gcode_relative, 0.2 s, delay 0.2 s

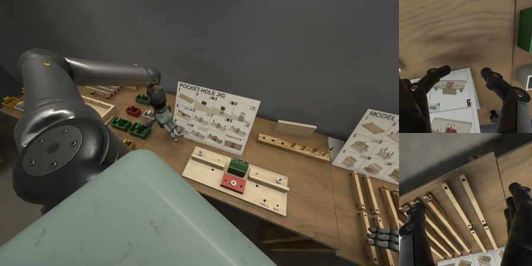R 518 -431 122, 0 0 -100, 0 100 0, 126, tips 0 -75 145, 23 74 147, 0 74 147, -23 74 147. L 374 527 90, 0 0 -100, -3 100 0, 48, tips 0 34 145, 23 -103 129, 0 -31 146, -23 -96 135. Base. Head 42 53. Camera 110 50 733, 45 40 -80, 67 -75 0

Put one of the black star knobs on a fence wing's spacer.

T2 G91 G1 X-42.3 Y8.0 Z-3.4 A0.1 B0.2 C0.0 S48.1
